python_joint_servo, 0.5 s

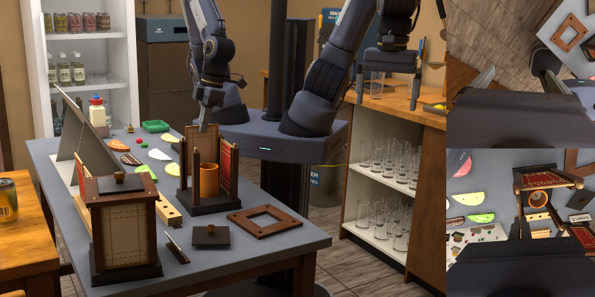R joints -41 25 -3 126 -39 47 -72, 327 -70 209, 17 -14 -98, 64 77 0, 2. L joints 3 -4 -22 102 -20 74 -20, 321 422 338, 0 0 -100, 0 -100 0, 110. Torso joints 581. Base. Camera 1488 630 584, -84 -46 -31, -48 88 1
right.servo_j([-0.721, 0.436, -0.048, 2.199, -0.673, 0.813, -1.255])
right.gripper.move(0.002)
left.servo_j([0.054, -0.062, -0.379, 1.779, -0.355, 1.286, -0.357])
left.gripper.move(0.110)
torso.move(0.581)
base.move(0.000, 0.000, 0.000)

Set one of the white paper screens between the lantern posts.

right.servo_j([-0.723, 0.558, -0.095, 2.238, -0.772, 0.662, -1.146])
right.gripper.move(0.000)
